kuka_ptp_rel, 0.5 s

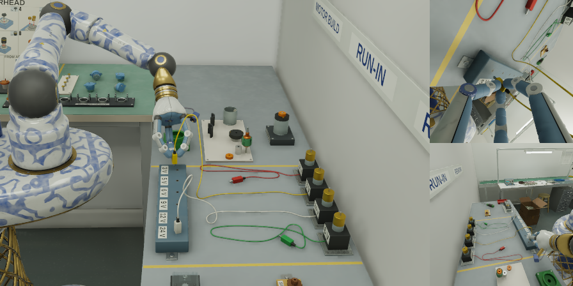R joints -82 75 -80 128 33 50 77, 374 -60 75, -7 -76 -64, -5 -64 77, 8, tips 0 -9 144, 11 6 145, -13 6 145. Torso joints 505. Base. Camera 87 -1161 734, 30 82 -48, 95 -32 4

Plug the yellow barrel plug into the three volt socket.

PTP_REL {A1 1.28, A2 0.19, A3 0.84, A4 -0.99, A5 0.03, A6 -0.40, A7 -0.50}
GRIP(0.0)
